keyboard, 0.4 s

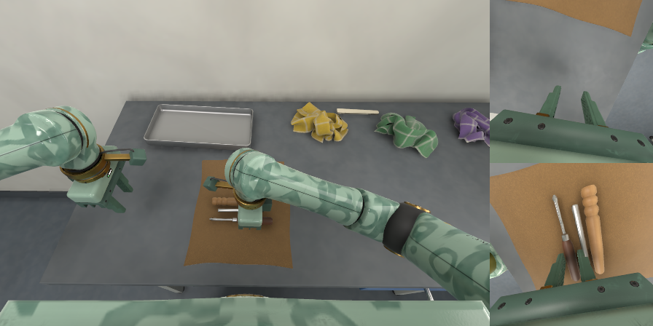R 12 531 205, 0 100 0, 3 0 100, 24. L -274 452 220, 0 100 0, -3 0 -100, 40. Base. Head 0 55. Camera 1417, 0 82 57, 100 0 0

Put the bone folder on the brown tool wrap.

R> w11
